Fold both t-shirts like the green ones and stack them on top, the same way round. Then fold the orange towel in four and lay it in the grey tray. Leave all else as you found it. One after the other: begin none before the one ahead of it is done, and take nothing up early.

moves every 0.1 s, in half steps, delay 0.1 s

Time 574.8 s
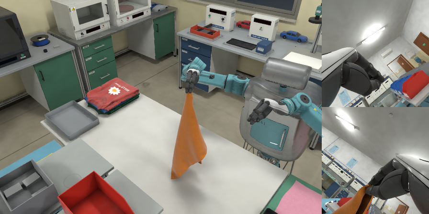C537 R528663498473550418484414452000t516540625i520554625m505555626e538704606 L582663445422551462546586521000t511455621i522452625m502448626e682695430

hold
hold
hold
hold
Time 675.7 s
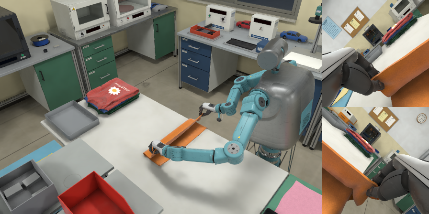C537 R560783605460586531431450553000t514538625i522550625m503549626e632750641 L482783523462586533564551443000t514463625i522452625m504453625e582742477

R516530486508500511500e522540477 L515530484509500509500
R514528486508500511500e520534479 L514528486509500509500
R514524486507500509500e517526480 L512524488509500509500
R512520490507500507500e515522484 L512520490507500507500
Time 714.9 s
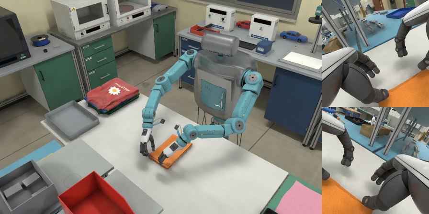C537 R476780521523592470448486416040t515519624i521574625m504575625e497733625 L496780507465593514567514573040t515481624i521426625m504425625e598753540

R502474500501502504500 L509468493494502501500
R504484501505504505500 L509474493490506498500
R506488503509506506500 L513480494488506498500
R509490506509506508500 L517482495488506498500e521492485
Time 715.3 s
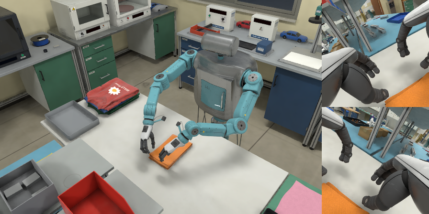C537 R476775521519594471447485417040t515519624i521574625m504575625e495728627 L498774506465593510569518570040t515481624i521426625m504425625e600752538

R515490505509504508500 L521482497488508498500
R517490507509506508500 L525482496486508498500
R521492509511506508500 L529484497488506496500
R520492511509506508500 L531484497488506496500
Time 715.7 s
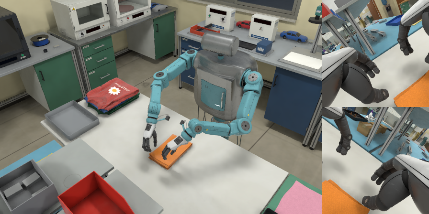C537 R480773523513596477444488418040t515519624i521574625m504575625e494725627 L503770505467594502572524565040t515481624i521426625m504425625e604751535

R522492514509506508500 L535486497488508498500
R526494514509504508500 L537488498488508498500
R528496515509504508500 L537488496488506498500
R528496515509504508500 L537490498490506498500
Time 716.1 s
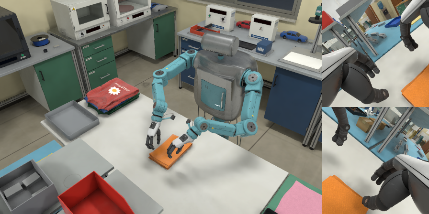C537 R484772526506598483441490420040t515519624i521574625m504575625e493723627 L510767504468595495576528559040t515481624i521426625m504425625e612751532

R528496515509506506500 L539494498490506498500
R530498515509506506500 L541494496490506498500
R530498515507504505500 L541496496490506496500
R530498515507502505500e501486496 L539496498490504496500
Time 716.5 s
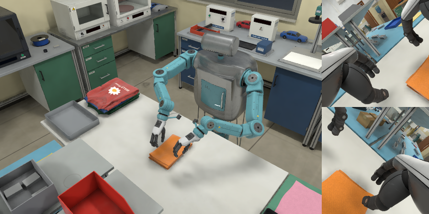C537 R490771530501599489439492422040t515519624i521574625m504575625e493721627 L519766503469595489579532553040t515481624i521426625m504425625e620752530

R528498515507504505500 L537498498492504499500
R528500515505504505500 L535498497492504499500
R524498512505502505500 L533498499494504499500
R518500511506502503500 L528500500494504499500
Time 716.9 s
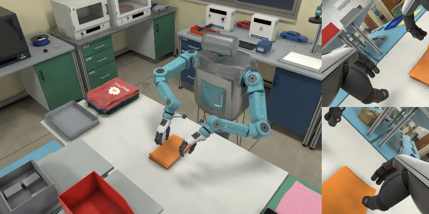C537 R496771533497600493437492423040t515519624i521574625m504575625e493719626 L527765502470594484581534548040t515481624i521426625m504425625e629752529

R511500506 L516500499
R504502503
hold
hold
R506506503t500496500i500504500m500503500
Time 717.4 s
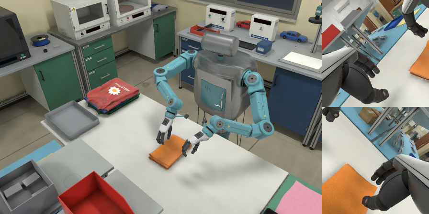C537 R498771534496600495437493423040t515519624i521574625m504575625e493718626 L530765502470594483581535547040t515481624i521426625m504425625e633752529

R510512504502500500500t500491500i500509500m500509500
R511516506502500498500t500486500i500514500m500514500
R513518506502500498500t500483500i500517500m500517500
R513520506502500498500t500481500i500518500m500518500
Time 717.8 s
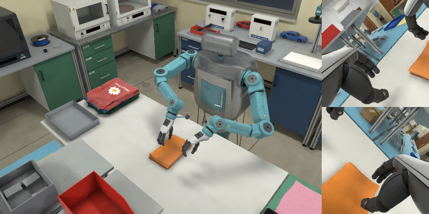C537 R500773535496600496436494423055t515512624i521582625m504583625e494719626 L530765502470594483581535547040t515481624i521426625m504425625e633751529

R513524506502500498500t500481499i500515500m500518500
R513526506502500498500
R513528506502500498500i500506499
R511528506502500498500
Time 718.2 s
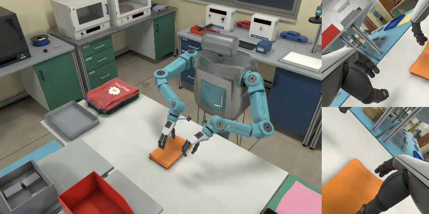C537 R503778536498600497436496423096t515489624i521603625m504604625e494722626 L530765502470594483581535547040t515481624i521426625m504425625e633751529

R509528506502500498500
R508528503502500498500e505508497
R506528503502500498500e505506497
R504526503
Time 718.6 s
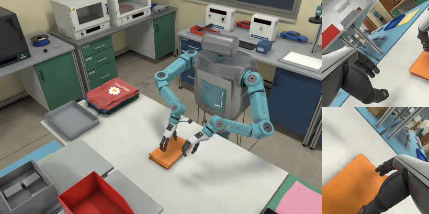C537 R505784538499600499436499423096t515488623i521605624m504606625e495725625 L530765502470594483581535547040t515481624i521426625m504425625e633752529

R504524503
R502522500
R502518500500500498500
R500510500
